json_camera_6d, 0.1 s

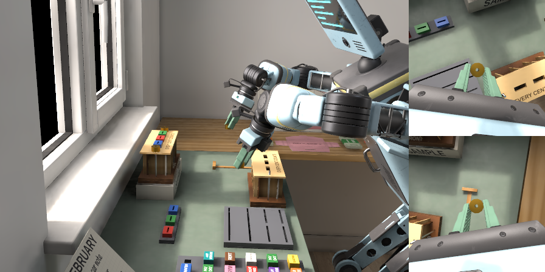R 98 -44 1876, -46 88 12, -29 -28 92, 27. L 109 78 1449, -39 78 49, 58 -21 79, 27. Base. Camera 634, 2 -96 -28
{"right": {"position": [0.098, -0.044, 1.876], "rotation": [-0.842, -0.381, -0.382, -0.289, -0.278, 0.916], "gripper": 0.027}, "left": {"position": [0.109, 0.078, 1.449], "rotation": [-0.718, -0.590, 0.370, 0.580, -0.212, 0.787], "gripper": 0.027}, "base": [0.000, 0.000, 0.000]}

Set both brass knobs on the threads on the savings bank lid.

{"right": {"position": [0.134, -0.032, 1.837], "rotation": [-0.793, -0.342, -0.504, -0.436, -0.259, 0.862], "gripper": 0.000}, "left": {"position": [0.138, 0.076, 1.455], "rotation": [-0.686, -0.601, 0.410, 0.626, -0.202, 0.753], "gripper": 0.000}, "base": [0.000, 0.000, 0.000]}
